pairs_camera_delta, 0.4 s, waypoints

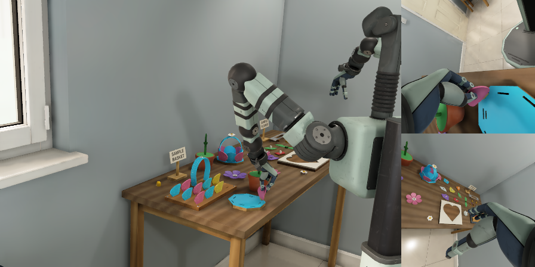R 579 -161 1825, -5 97 24, -28 -25 93, 81, tips 13 -10 103, 18 89 104, 3 90 105, -11 90 102. L 242 209 1650, -23 90 36, -94 -10 -34, 0, tips 12 -33 104, 20 -44 106, 5 -45 105, -9 -36 47. Base. Camera 653, 5 -97 -24

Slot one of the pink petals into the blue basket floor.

R: position x=+0 y=+0 z=+0 | L: position x=+0 y=+7 z=+2 thumb thumb_x=+3 thumb_y=-14 thumb_z=-5 index index_x=-3 index_y=+9 index_z=-4 middle middle_x=+0 middle_y=+6 middle_z=-3 ring ring_x=+0 ring_y=-1 ring_z=-1 | base forward=+0 left=+0 turn_left=+0.0
